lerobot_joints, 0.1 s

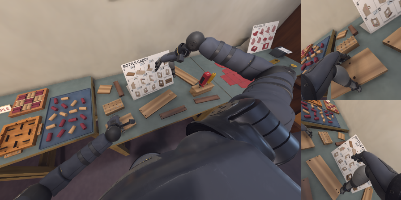R joints 16 80 -11 116 84 -62 -1, 471 -361 316, 0 0 -100, 88 48 0, 96, tips 15 -12 123, 21 106 124, 4 106 125, -13 107 122, -28 104 102. L joints 32 24 -79 106 -3 -76 83, 432 7 51, 5 -9 -99, -100 2 -6, 96, tips 15 8 124, 21 -103 125, 4 -102 125, -12 -102 121, -27 -95 106. Torso joints 821. Base. Head -31 56. Camera 111 -37 720, 48 -29 -83, -52 -85 0
{"right_j1.pos": 16.0, "right_j2.pos": 79.6, "right_j3.pos": -11.1, "right_j4.pos": 115.9, "right_j5.pos": 83.7, "right_j6.pos": -62.1, "right_j7.pos": -0.9, "right_grip.pos": 100, "right_thumb_x.pos": 15.0, "right_thumb_y.pos": -12.1, "right_thumb_z.pos": 123.1, "right_index_x.pos": 21.1, "right_index_y.pos": 105.7, "right_index_z.pos": 124.2, "right_middle_x.pos": 4.0, "right_middle_y.pos": 106.3, "right_middle_z.pos": 125.3, "right_ring_x.pos": -12.5, "right_ring_y.pos": 106.7, "right_ring_z.pos": 121.6, "right_little_x.pos": -28.2, "right_little_y.pos": 104.4, "right_little_z.pos": 102.2, "left_j1.pos": 31.8, "left_j2.pos": 24.0, "left_j3.pos": -79.1, "left_j4.pos": 105.9, "left_j5.pos": -3.2, "left_j6.pos": -76.0, "left_j7.pos": 82.7, "left_grip.pos": 100, "left_thumb_x.pos": 15.5, "left_thumb_y.pos": 8.4, "left_thumb_z.pos": 124.2, "left_index_x.pos": 20.9, "left_index_y.pos": -103.1, "left_index_z.pos": 125.1, "left_middle_x.pos": 3.7, "left_middle_y.pos": -102.1, "left_middle_z.pos": 125.3, "left_ring_x.pos": -12.5, "left_ring_y.pos": -102.4, "left_ring_z.pos": 121.5, "left_little_x.pos": -27.4, "left_little_y.pos": -95.5, "left_little_z.pos": 106.5, "t1.pos": 820.9, "forward.pos": 0.0, "left.pos": 0.0, "turn_left.pos": 0.0, "pan.pos": -31.4, "tilt.pos": 55.8}

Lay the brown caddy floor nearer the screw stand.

{"right_j1.pos": 15.9, "right_j2.pos": 79.7, "right_j3.pos": -11.0, "right_j4.pos": 115.9, "right_j5.pos": 83.7, "right_j6.pos": -62.0, "right_j7.pos": -0.9, "right_grip.pos": 100, "right_thumb_x.pos": 14.9, "right_thumb_y.pos": -12.0, "right_thumb_z.pos": 123.1, "right_index_x.pos": 21.1, "right_index_y.pos": 105.6, "right_index_z.pos": 124.3, "right_middle_x.pos": 3.9, "right_middle_y.pos": 106.3, "right_middle_z.pos": 125.3, "right_ring_x.pos": -12.6, "right_ring_y.pos": 106.7, "right_ring_z.pos": 121.6, "right_little_x.pos": -28.2, "right_little_y.pos": 104.3, "right_little_z.pos": 102.2, "left_j1.pos": 30.4, "left_j2.pos": 19.8, "left_j3.pos": -77.1, "left_j4.pos": 102.9, "left_j5.pos": -5.8, "left_j6.pos": -82.5, "left_j7.pos": 87.7, "left_grip.pos": 84, "left_thumb_x.pos": 15.6, "left_thumb_y.pos": -32.9, "left_thumb_z.pos": 126.2, "left_index_x.pos": 19.9, "left_index_y.pos": -80.6, "left_index_z.pos": 128.8, "left_middle_x.pos": 3.8, "left_middle_y.pos": -85.4, "left_middle_z.pos": 125.3, "left_ring_x.pos": -11.8, "left_ring_y.pos": -96.5, "left_ring_z.pos": 122.5, "left_little_x.pos": -27.4, "left_little_y.pos": -95.3, "left_little_z.pos": 106.6, "t1.pos": 821.0, "forward.pos": 0.0, "left.pos": 0.0, "turn_left.pos": 0.0, "pan.pos": -31.4, "tilt.pos": 55.8}
